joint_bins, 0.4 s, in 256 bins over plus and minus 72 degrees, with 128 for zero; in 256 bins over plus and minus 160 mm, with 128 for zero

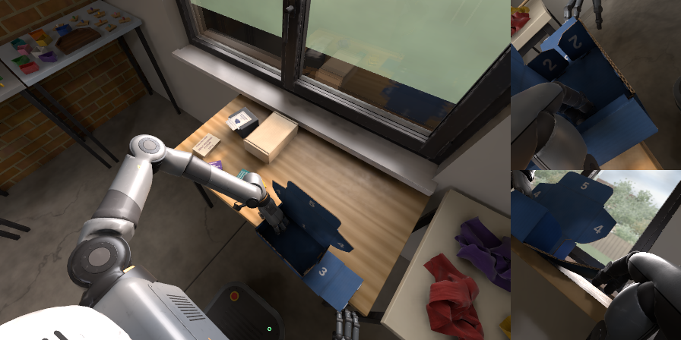R joints -42 45 -25 104 23 36 -1, 331 -283 723, 68 27 -68, 63 25 73, 88, tips 17 -6 124, 28 98 125, 6 100 124, -17 100 121. L joints 70 57 -100 105 107 -29 -52, 465 98 751, 1 5 -100, 7 100 5, 66, tips 17 -6 123, 27 -89 125, 6 -88 125, -16 -88 121. Torso joints 651. Base. Camera 234 -92 1672, 37 37 -85, 62 -78 -7

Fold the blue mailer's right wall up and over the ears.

140 170 124 146 121 119 155 130 129 152 128 127 114 129 128 120 128 128 124 128 128 128 128 128 128 128 128 195 128 128 128 128 128 128 128 127 128 128 128 128 128 128 128 128
